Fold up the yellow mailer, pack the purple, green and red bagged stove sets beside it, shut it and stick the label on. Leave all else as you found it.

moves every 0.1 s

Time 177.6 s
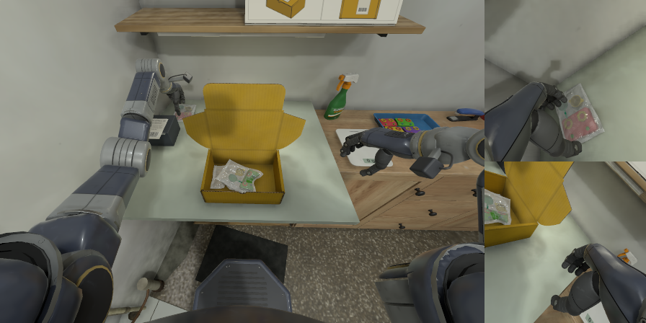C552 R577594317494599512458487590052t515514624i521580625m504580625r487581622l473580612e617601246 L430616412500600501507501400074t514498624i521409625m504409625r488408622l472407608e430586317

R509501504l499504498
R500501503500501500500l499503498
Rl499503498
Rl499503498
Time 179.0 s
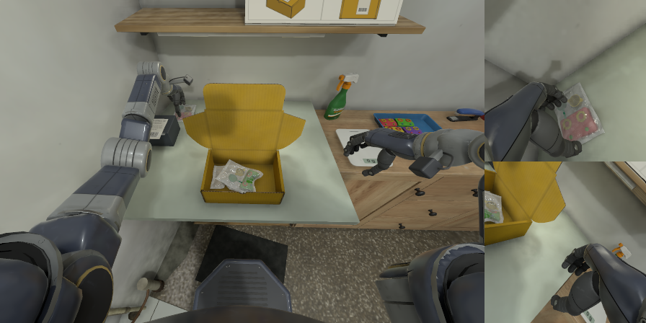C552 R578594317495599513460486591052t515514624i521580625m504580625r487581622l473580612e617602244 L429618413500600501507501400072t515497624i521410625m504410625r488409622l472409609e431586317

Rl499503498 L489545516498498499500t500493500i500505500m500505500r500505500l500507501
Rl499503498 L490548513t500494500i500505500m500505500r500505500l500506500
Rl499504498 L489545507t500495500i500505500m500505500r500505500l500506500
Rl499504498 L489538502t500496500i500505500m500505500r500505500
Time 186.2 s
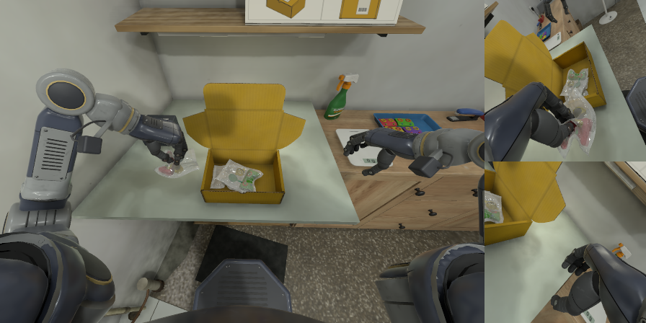C552 R578594318495599513460486591052t515514624i521580625m504580625r487581622l473580612e617602245 L455593317499600500404500470000t513466623i522453625m505451627r487452622l472451609e391598281

Rl499503498
Rl499503498
Rl499504498
Rl499504498 Lt506469486
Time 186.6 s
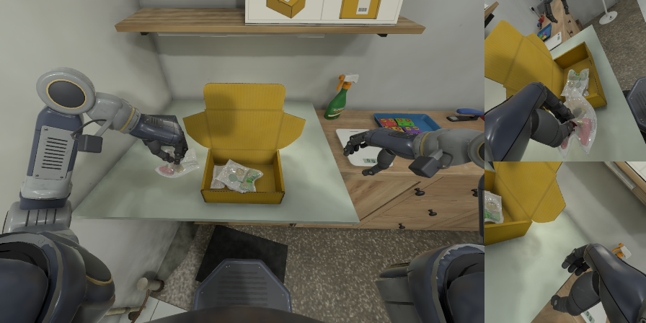C552 R578594318495599513460486591052t515514624i521580625m504580625r487581622l473579612e617602245 L455593317499600500404500470000t513466623i522453625m505451627r487452622l472451609e391598282

Rl499504498
Rl499504498
Rl499503498
Rl499503498
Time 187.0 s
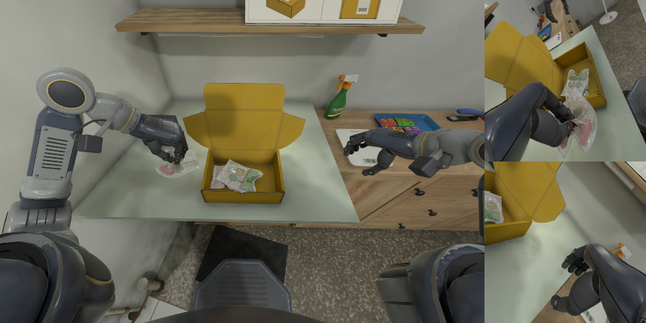C552 R578594318495599513460486591052t515514624i521580625m504580625r487581622l473580612e617602245 L455593317500600500404500470000t512465623i522453624m505450627r487452622l472451609e391598282

Rl499503498 Lt507469486
Rl499504498
Rl499504498
Rl499504498
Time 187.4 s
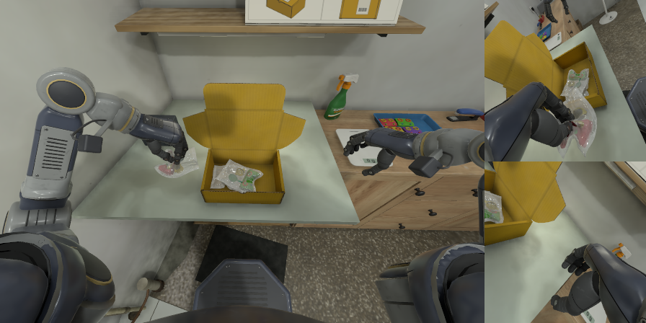C552 R578594318495599513460486591052t515514624i521580625m504580625r487581622l473580612e617602245 L455593317500600500404500470000t512465623i522453624m505450627r487452622l472451609e391598282

Rl499504498 L508500503500502500500e493492497
Rl499503498 L527500505500505500500e494481508
Rl499503498 L544501507499507499500e503480521
Rl499503498 L550501508499508499500e513484529
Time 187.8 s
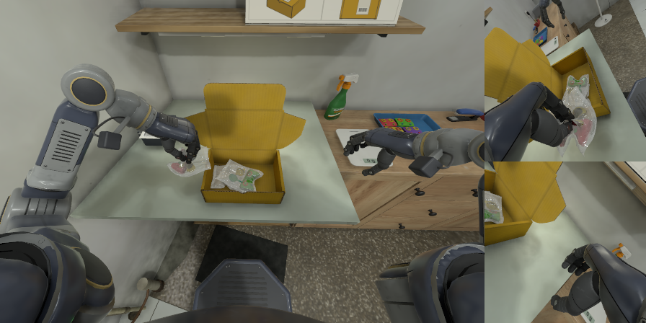C552 R578594318495599513460486591052t515514624i521580625m504580625r487581622l473580612e617602245 L466593319499600500403499477000t511464623i522454624m505450627r487451622l472451609e392592288

Rl499504498 L551501509500509499500e519486531
Rl499504498 L550501508501509499500e523486531
Rl499504498 L547504507501507499500e523488527
Rl499503498 L541509507500506499500e522494521
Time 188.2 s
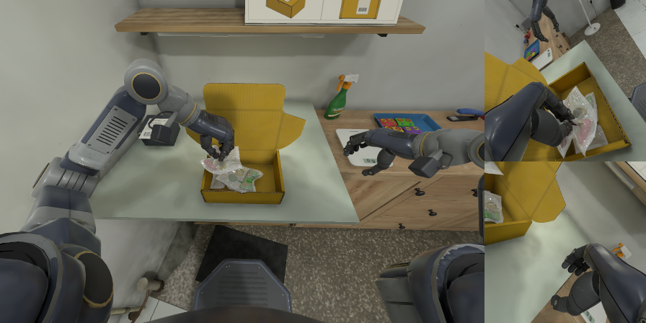C552 R578594317495599513460486591052t515514624i521580625m504580625r487581622l473580612e617602245 L487594321499600500401499489000t511465623i522454624m505450627r487451622l472451609e403588302

Rl499503498 L536516507500504499500e524503515
Rl499503498 L532521507500503499500e519509509
Rl499504498 L525524506500502499500
Rl499504498 L513525504
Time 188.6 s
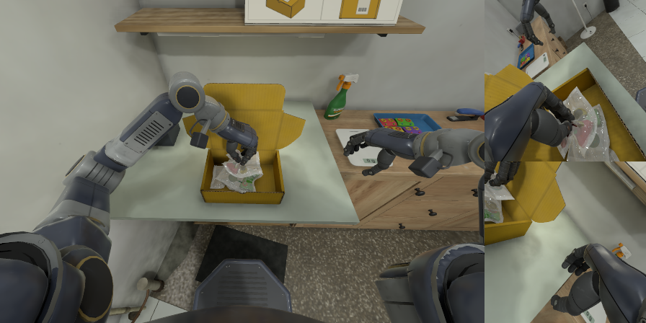C552 R578594317495599513460486591052t515514624i521580625m504580625r487581622l473580612e617602245 L501602323499600500400499494000t511464623i521454624m505450627r487451622l472451609e413592307

Rl499504498 L504526503
Rl499504498 L500527502
Rl499503498 L500528502t508469486i497517491
Rl499503498 L500528502500501500500
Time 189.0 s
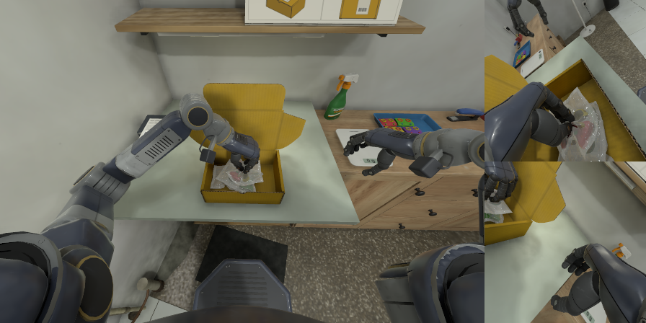C552 R578594317495599513460486591052t515514624i521580625m504580625r487581622l473580612e617602245 L502613324500600500400500494000t511465623i521454624m505450627r487451622l472451609e413599303

Rl499503498 L500524502
Rl499504498 L500513502
Rl499504498
Rl499504498
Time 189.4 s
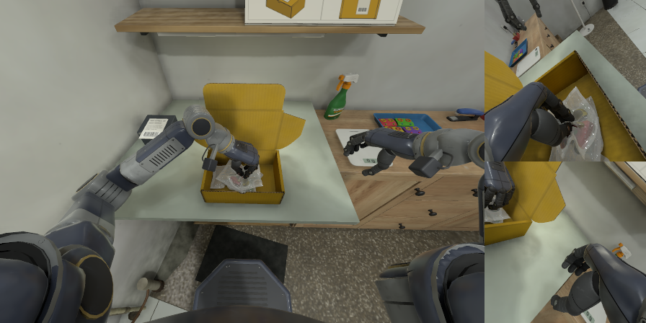C552 R578594317495599513460486591052t515514624i521580625m504580625r487581622l473580612e617602245 L502619323500600500400500495000t511465623i521454624m505450627r487451622l472451609e413602301

Rl499503498
Rl499503498
Rl499503498 Lt507473488i498513493m500509493r500499500l499497501
Rl499504498 Lt506491497i500492502m499492500r500489501l497488502
